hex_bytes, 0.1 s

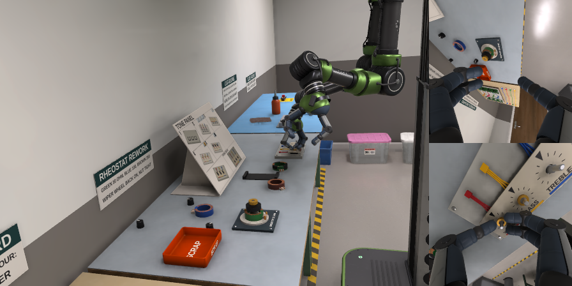R 311 543 1679, 0 100 0, 88 0 47, 12, tips 0 -15 129, 12 14 130, -12 15 131. L 238 343 1148, -42 87 -27, 82 23 -52, 56, tips 0 37 134, 12 -36 136, -12 -36 136. Base. Camera 572, -2 28 96, 100 9 0

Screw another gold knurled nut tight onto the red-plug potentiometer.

7FA8047FA8018065C9E7B800800800800800800800800800800800800800800800903800800800800800800800800800800800800
